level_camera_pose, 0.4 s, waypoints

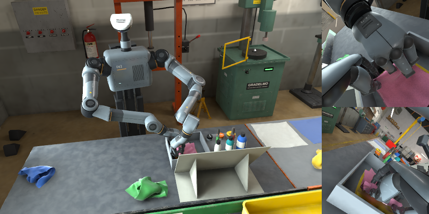R 63 899 1112, 21 98 2, 97 -21 13, 12, tips 17 33 123, 25 61 125, 6 62 124, -13 41 63. L 75 899 1024, 21 98 2, 97 -21 12, 10, tips 17 -34 123, 25 -60 125, 6 -61 124, -13 -40 62. Base. Camera 1782, -2 50 87, 100 4 0
R516725528521598502597479513012t500500500i500500500m500500500r500500500 L519725506521598502597479512010t500500500i500500500m500500500r500500500 B500500500

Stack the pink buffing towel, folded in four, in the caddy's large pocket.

R514719528518598502597482513029t500491500i500509499m500508500r500499504 L517719506518598502597481512030t500510500i501490499m500491500r500500504
